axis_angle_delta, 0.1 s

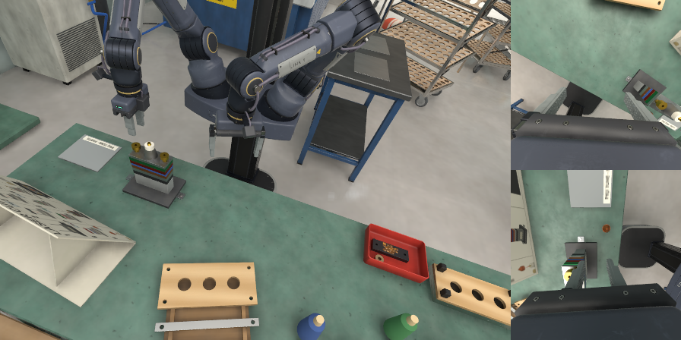R 469 -209 984, 0 0 -100, -100 -8 0, 40. L 482 104 1032, 0 0 -100, 45 -89 0, 110. Base. Camera 1032 253 1576, -68 -10 -73, -30 94 16

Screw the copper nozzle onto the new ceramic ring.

right position: -2.1 -3.0 -3.7; rotation: 0.00 0.00 1.00 24.0
left position: 0.0 0.0 0.0
base: 0.0 0.0 0.0
